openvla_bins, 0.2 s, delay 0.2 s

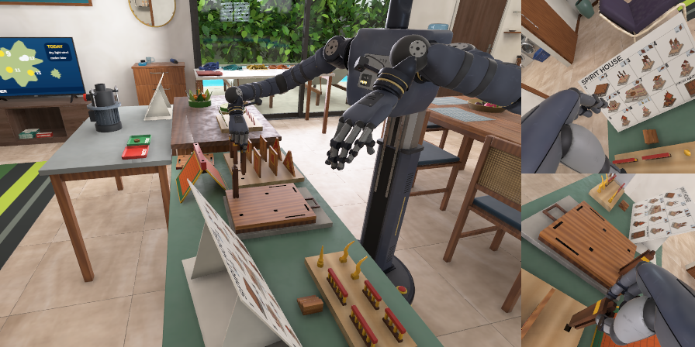R -73 -104 1260, -1 90 44, 25 43 -87, 4, tips 15 34 124, 16 63 125, 7 44 68, -10 40 59, -21 39 54. L 193 -40 646, -1 90 44, 85 -23 47, 96, tips 15 12 123, 21 -106 124, 4 -106 125, -13 -107 122, -28 -104 102. Base. Camera 632, 1 -90 -44

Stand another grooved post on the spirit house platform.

142 135 96 128 128 128 0 128 128 128 128 128 128 128 128 127 128 128 128 128 128 127 128 128 128 128 128 128 255 128 128 128 128 128 128 128 128 128 128 128 128 128 128 128 128 128 128
